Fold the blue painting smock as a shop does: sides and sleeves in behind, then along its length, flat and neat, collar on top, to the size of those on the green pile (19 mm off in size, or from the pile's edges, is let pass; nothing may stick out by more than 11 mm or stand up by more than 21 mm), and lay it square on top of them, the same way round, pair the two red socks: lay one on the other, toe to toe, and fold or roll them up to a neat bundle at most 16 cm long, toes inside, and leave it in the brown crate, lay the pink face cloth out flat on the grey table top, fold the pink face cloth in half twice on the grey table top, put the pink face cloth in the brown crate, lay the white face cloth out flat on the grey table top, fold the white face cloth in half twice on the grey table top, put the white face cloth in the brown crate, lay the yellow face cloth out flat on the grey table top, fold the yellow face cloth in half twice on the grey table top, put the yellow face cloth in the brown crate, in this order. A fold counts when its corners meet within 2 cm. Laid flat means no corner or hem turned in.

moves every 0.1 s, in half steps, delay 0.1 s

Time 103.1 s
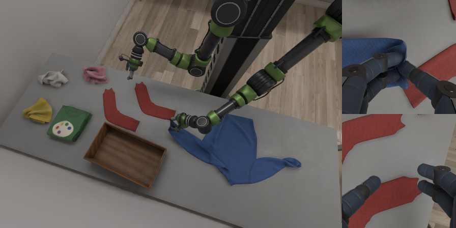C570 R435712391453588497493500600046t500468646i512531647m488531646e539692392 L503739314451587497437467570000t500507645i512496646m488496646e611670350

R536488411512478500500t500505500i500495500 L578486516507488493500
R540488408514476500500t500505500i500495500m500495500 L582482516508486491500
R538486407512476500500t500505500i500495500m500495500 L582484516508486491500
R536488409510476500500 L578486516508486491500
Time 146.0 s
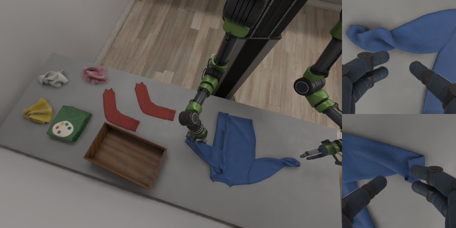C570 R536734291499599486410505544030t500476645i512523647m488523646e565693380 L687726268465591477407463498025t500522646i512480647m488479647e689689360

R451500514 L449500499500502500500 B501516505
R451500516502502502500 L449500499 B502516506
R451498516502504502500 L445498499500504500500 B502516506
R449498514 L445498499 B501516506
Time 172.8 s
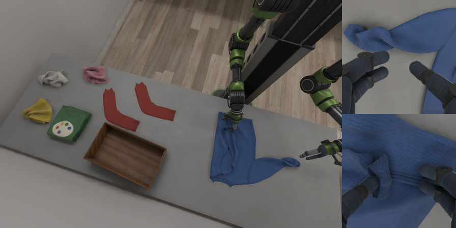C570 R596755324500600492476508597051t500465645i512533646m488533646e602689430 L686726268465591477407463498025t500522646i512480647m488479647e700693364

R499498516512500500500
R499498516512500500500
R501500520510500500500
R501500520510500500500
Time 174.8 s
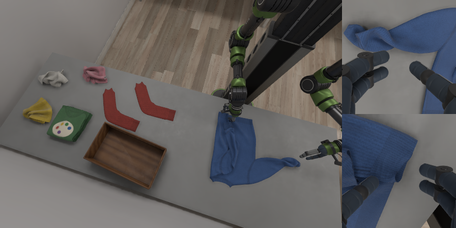C570 R597752341500599517477484596051t500465645i512533646m488533646e602687434 L686726268465591477407463498025t500522646i512480647m488479647e700693364

R501476508
hold
hold
R500498502
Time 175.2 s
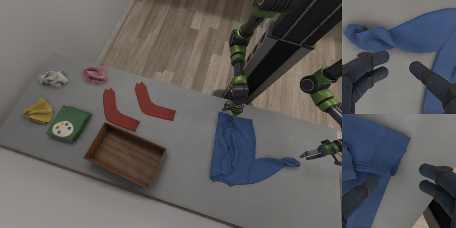C570 R597749342500599517477483596051t500465645i512533646m488533646e602687435 L686726268465591477407463498025t500522646i512480647m488479647e700693364

hold
R502498500500498500500t500504500i500496500m500496500 L498500500t500499500i500501500m500501500
R514494498498486498500t500512500i500488500m500488500 L481502491501500496500
R529488495494472497500 L463504479503500492500
R540484493490462496500t500511500i500489500m500489500 L450506473504502489500
R544484491490458496500t500506498i500495499m500495499 L446508470504502489500
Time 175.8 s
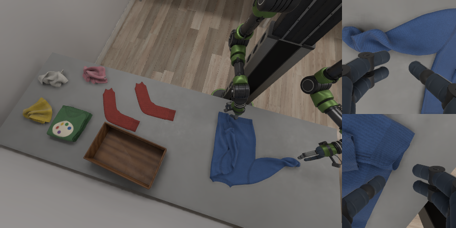C570 R600748341499599515466485593031t500476645i512524646m488524646e602687435 L682727265467592478406466498024t500521646i512480647m488480647e701693362

R544484491490458496500t500502500i500498500m500498500 L447506468504502489500
R544482491490458496500t500505499i500496499m500496499 L446506470504502489500
R544482491490458496500t500512496i500491497m500490497 L446506470504500489500
R544482491491458494500t500501500i500499500m500499500 L446506470502500490500
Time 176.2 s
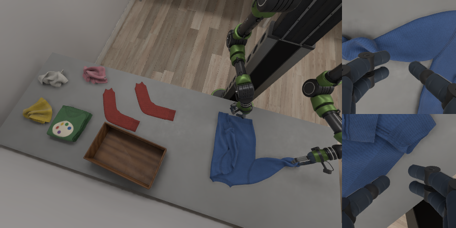C570 R608745339498600509443491582021t500481645i512519646m488519646e599687435 L673729260474595482404474498024t500521646i512480647m488480647e701693356

R544484491493458495500t500505498i500495499m500495499 L447506468502502490500
R544484491493460495500t500493503i500504502m500505502 L446508470504502490500
R544484491490460496500 L447508468504502489500
R542484491490458496500 L446508470504500489500
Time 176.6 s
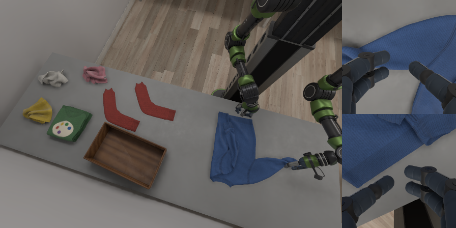C570 R616742337499600503424497565015t500484644i512516645m488516646e596688433 L663731254481597484402480498024t500521646i512480647m488480647e700693349

R540492491494458497500 L453512476504500490500
R536502490498458498500 L461516479506500491500
R535508488500458498500 L465522482507500493500
R535510488500458498500 L467522482507500493500
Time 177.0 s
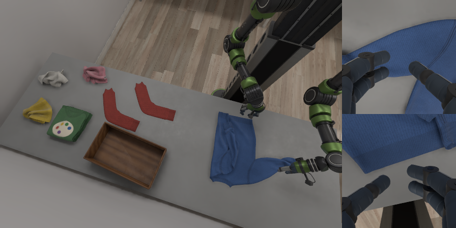C570 R623741335500600500408500539022t500480645i512519646m488519646e594689427 L654734249488599488401487498024t500521646i512480647m488480647e697691339

R535510488500458500500 L467524482507500493500
R535510488500458500500 L467522482508500491500
R533510487500460500500 L467524482508500491500
R533510487500460498500 L467522482505500493500
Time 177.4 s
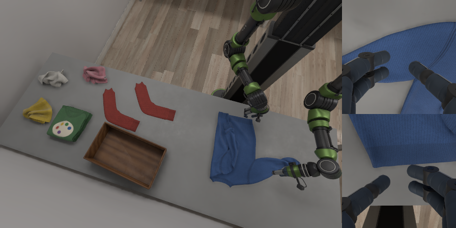C570 R629743333499600500402499517022t500480645i512519646m488519646e594691422 L649738245492599493400492497024t500521646i512480647m488480647e694689334

R533512487500458498500 L467522482505500493500
R535510488500458498500 L466522484507500493500
R535510488500458500500 L467522482507500493500
R532510489500460500500 L468522484507500493500
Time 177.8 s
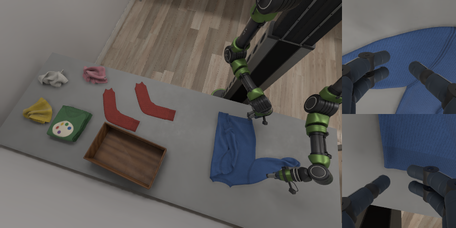C570 R635745330500600500400500492022t500480645i512519646m488519646e595692414 L643742242497600498400497497024t500521646i512480647m488480647e690686327

R521506494500474500500 L478514488
R511502498 L489506496
hold
hold
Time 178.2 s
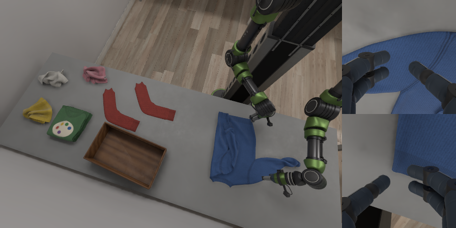C570 R638746329500600500403500477022t500480645i512519646m488519646e596693408 L639745240500600500400500497024t500521646i512480647m488480647e687684321

hold
hold
R500500500
hold
hold
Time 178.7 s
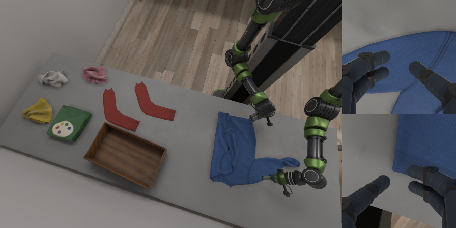C570 R638746329500600500403500477022t500480645i512519646m488519646e596693408 L640745240499600500400499497024t500521646i512480647m488480647e687684322

R500500502500498500500
hold
hold
hold
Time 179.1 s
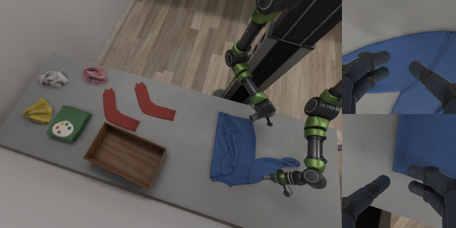C570 R638747329500600500403500476022t500480645i512519646m488519646e597693408 L640745240499600500400499497024t500521646i512480647m488480647e687684322

R493518505 L498520500500496498500
R487536506 L495540495500492498500
R480550509 L493554495500490500500
R480548509 L493554493498490500500
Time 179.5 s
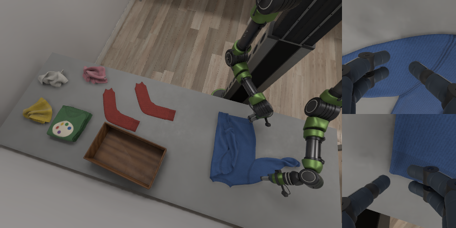C570 R637751329500600500403500476022t500480645i512519646m488519646e596693408 L639750239500600501400500494024t500521646i512480647m488480647e687683321

R486540508 L494542497
R493528505 L498528500
R500520502 L500518502
R502516502 L500516502
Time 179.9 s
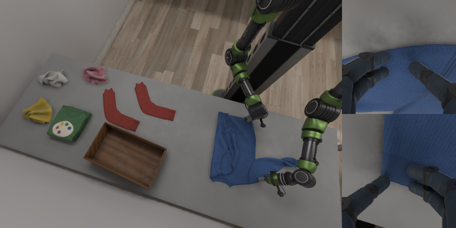C570 R635758330500600500403500476022t500480645i512519646m488519646e596693409 L638757238500600500400500491024t500521646i512480647m488480647e686682319

R502516502 L500514500
R500514502 L500514502
R500510502
L502504502
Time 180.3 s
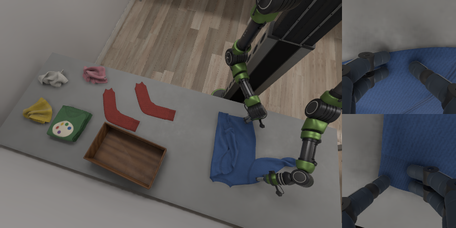C570 R635760330500600500403500476021t500480645i512518646m488519646e596693409 L638760238500600500400500491024t500521646i512480647m488480647e685682318

hold
hold
R498506502t500504500i500496500m500496500 L498502502t500495500i500505500m500505500
R494506501 L496502501
R492506501t500504500 L494502501t500495500i500505500m500505500
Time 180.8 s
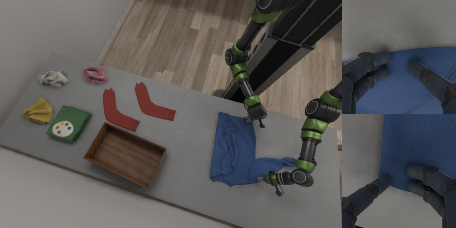C570 R635760330500600500403500476021t500481645i512518646m488519646e597693409 L638760238500600500400500491022t500520646i512481647m488481647e685682318

R492504501t500504501i500496501m500496501 L494502501t500495500i500505500m500505500
R492504501t500504501i500496501m500497501 L492502501t500495500i500505500m500505500
R492504501i500496501m500497501 L492502501t500495500i500505500m500505500
R490506500t500505500i500495500m500496500 L494502501t500495500i500505500m500505500
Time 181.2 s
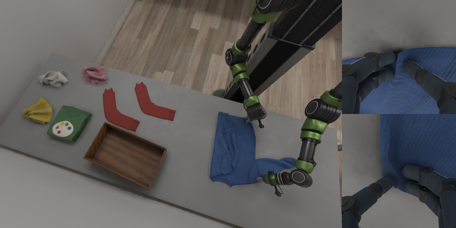C570 R633760330500600500403500476010t500486645i512513647m488513646e597693409 L637760238500600500400500491009t500514645i512487647m488487647e685681318

R490506500t500505500i500495500m500496500 L493502503t500496500i500505500m500505500
R492506501t500505500i500495500m500496500 L493502503t500496500i500505500m500505500
R494506501t500505500i500495500m500496501 L493502503t500495500i500505500m500505500
Rt500499500i500495500 Li500506500m500506500
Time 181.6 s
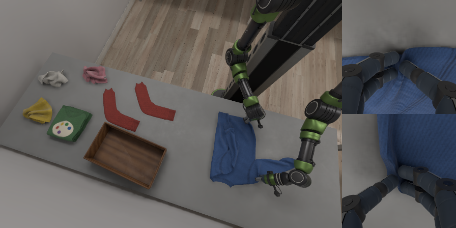C570 R632760329500600500403500476000t500491646i512507647m488508646e597693409 L635760238500600500400500491000t500509646i512492647m488492647e684681317

Ri500494500m500495500 Lt500497500i500507499
Rt500500499i500494499m500494499 Lt500497499i500504499m500503499
Rm500494500 Lt500487494i500511495m500511495
Rt500506498i500495498m500496498 Lt500477487i500519490m500518490
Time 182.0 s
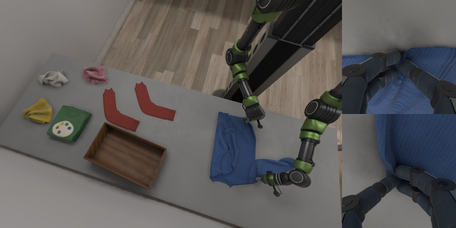C570 R632760329500600500403500476000t500489646i512504647m488505647e597693409 L635760238500600500400500491000t500509647i512493648m488493648e684681317

Rt500516493i500488494m500490495 L502504502t500472483i500524487m500523488
Rt500525487i500481490m500483490
Rt500526485i500479488m500481489
R500502502 L502500502
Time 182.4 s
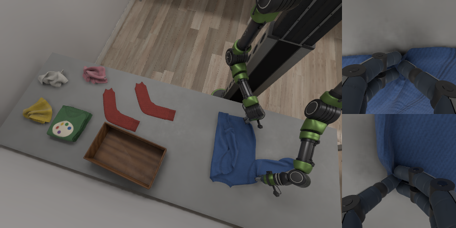C570 R632760329500600500403500476000t500491645i512503647m488502646e597693409 L635760238500600500400500491000t500507646i512494648m488494647e684681317

R502496502 L502494502
R504490503m500485491 L502490502
R504486503 L500488502
R506488501500502500500 L500488502
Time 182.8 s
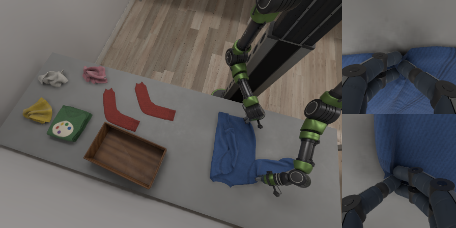C570 R632760329500600500403500476000t500493644i512502646m488500645e597693409 L635759238500600500400500491000t500507646i512495648m488494647e684681317

R511492498
R515496496500502500500 L500494502500502500500
R517498495500502500500 L500496502
R517498495500504500500 L500494502500504500500
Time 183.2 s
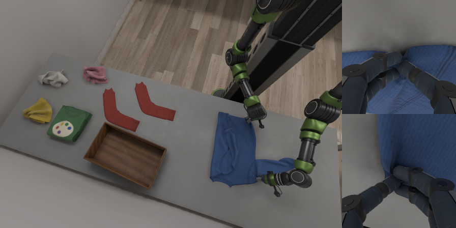C570 R633758329500600500403500477000t500493644i512502646m488500645e597693408 L635758238500600500400500491000t500507646i512495648m488495647e684681318

R517498495
R517498497 L502494502
R515498496498502500500 L502496502500502500500
R511498498 L502496502
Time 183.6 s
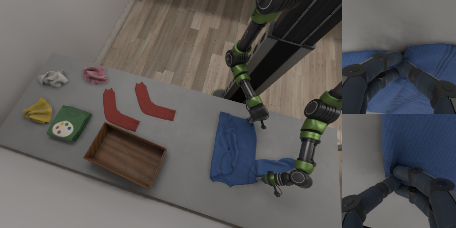C570 R636758328500600500402500479000t500493644i512502646m488500645e597693407 L635757238500600500400500493000t500507646i512495648m488495647e684681318

R506498501500502500500
hold
R502500502
hold
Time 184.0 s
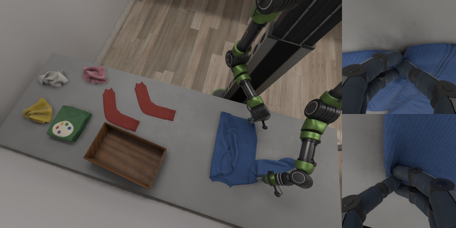C570 R638758327500600500402500480000t500493644i512502646m488500645e597693406 L635757238500600500400500493000t500507646i512495648m488495647e684681317

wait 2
R500494502500504500500 L495486503500504500500
R498488502500508500500 L489472504500508500500
R495482503500510500500 L485462506500512500500
R495482503498512500500 L485462507500512500500
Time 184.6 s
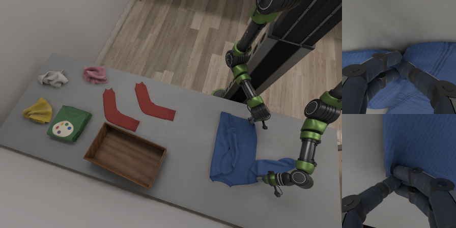C570 R638757327500600500402500482000t500493644i512502646m488500645e597693407 L634755238500600500400500495000t500507646i512495648m488495647e684681318

R495484503499512496500 L481466507500510500500
R495488505499514494500 L478472508500508500500
R493490505497514491500 L474476508500508500500
R493490505497516491500 L474478510500508500500
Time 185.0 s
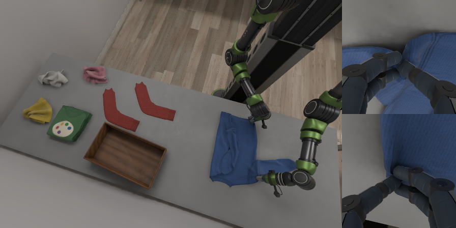C570 R637754328503600500400502490000t500493644i512502646m488500645e596693410 L630748239500600500400500503000t500507646i512495647m488495647e682681317

R493490505497516491500 L474476510500508500500
R493490505497516491500 L472478509500508502500
R493494505497514491500 L472482509500506502500
R493494505497512491500 L472488509502506500500
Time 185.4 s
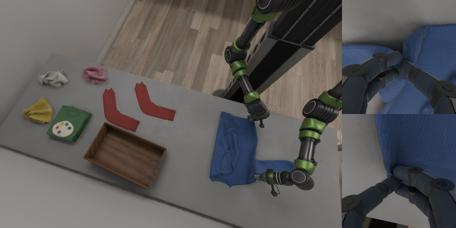C570 R635752328507600498400507499000t500493644i512502646m488500645e596692413 L626745240500600500400500507000t500507645i512495647m488495647e680680317

R491496505499510494500 L472492509502506500500
R491498505499510494500 L470492511500508500500
R491498505499512494500 L470492511500508500500
R491496505499512494500 L470492509500508500500
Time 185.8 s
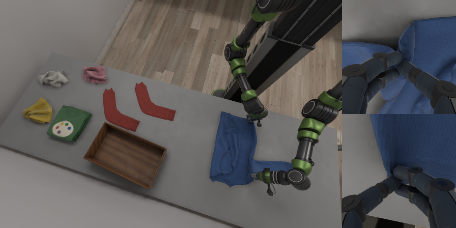C570 R634752329512599497401512506000t500493644i512502646m488500645e596692417 L620744242500600500401500511000t500507645i512495647m488495647e678679316

R491496507499512494500 L472494509500506500500
R491496507499512492500 L472494511500506500500
R489500506499514492500 L470500511500506500500
R487502506499516492500 L468506511500508502500
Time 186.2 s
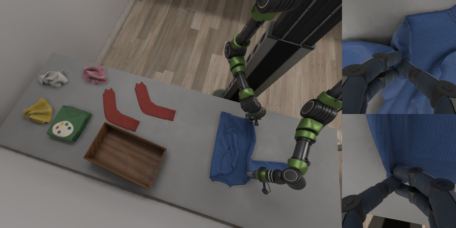C570 R632751329517598495403517514000t500493644i512502646m488500645e596691421 L614743244500600500401500516000t500507645i512495647m488495647e674677315

R487504506502516490500 L466512510500508502500
R485506506502518490500 L468512511500508500500
R485506506502518490500 L468512511498508500500
R485506507500518490500 L468512511498508500500
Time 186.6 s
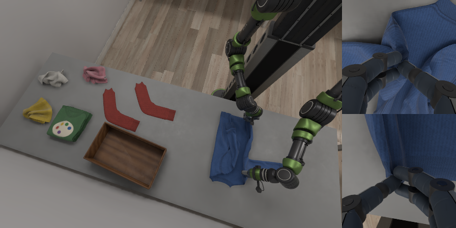C570 R630752330521598494405522523000t500494644i512502646m488500645e597691423 L609745245500600501402500520000t500507645i512495647m488495647e672675314

R485510507500518488500 L472520511500508500500
R483514507502520488500 L474524510500508502500
R483518507502522486500 L476526508500508502500
R485518507502520486500t500522487 L478526508500508500500
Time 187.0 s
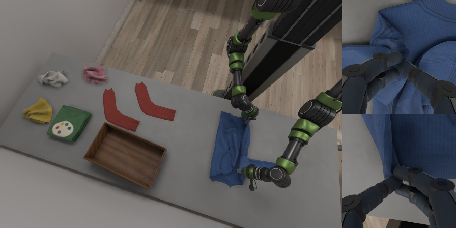C570 R627754331527596492410529534000t500494644i512502646m488500645e600690426 L603748246500600500403500525000t500507645i512495647m488495647e668673312

R489514506502514490500 L487516506
L495508505
hold
hold
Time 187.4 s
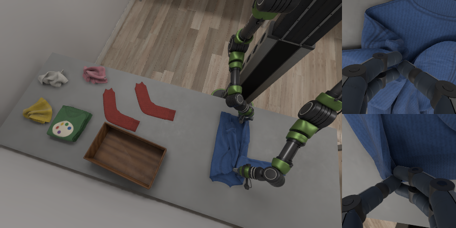C570 R625756331533594490416534543000t500494644i512502646m488500645e602689428 L600752247500600500404500528000t500507645i512495647m488495647e665670310

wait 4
L502498500
hold
hold
hold
R502492502 L502490502
R500488502 L500480502
R499484504 L500474502
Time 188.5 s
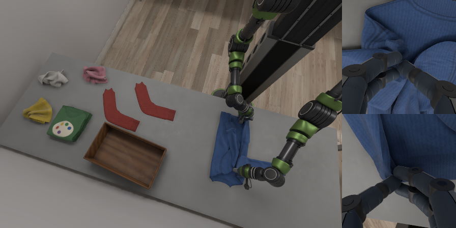C570 R625756331533594490416534543000t500494644i512502646m488500645e602689428 L600751247500600500404500528000t500507645i512495647m488495647e665670310

R499482504 L498472502
R500482502 L500472502
R500484502 L498474502
R497490504 L491482505
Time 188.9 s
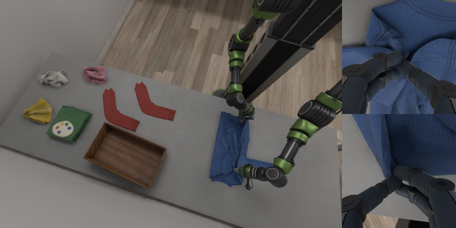C570 R624753332533594490416534543000t500494644i512502646m488500645e602689429 L600747247500600500404500528000t500507645i512495647m488495647e666671311

R493496505 L485490506
R491502507 L481496507
R491502507 L478498508
R491504507 L478498508
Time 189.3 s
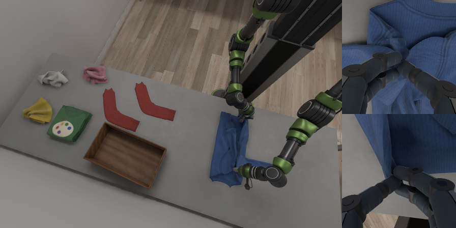C570 R623752332533594490416534543000t500494644i512502646m488500645e603689429 L598745248500600500404500528000t500507645i512495647m488495647e665670311

R491504507 L478498508
R491510505 L481508507
R491516503 L485516506
R494520501 L487524504
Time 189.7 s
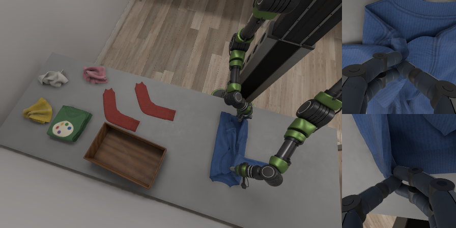C570 R621753333533594490416534543000t500494644i512502646m488500645e604689429 L593745249500600500404500528000t500507645i512495647m488495647e662668310

R496520501 L489524504
R498512502 L493516505
hold
hold
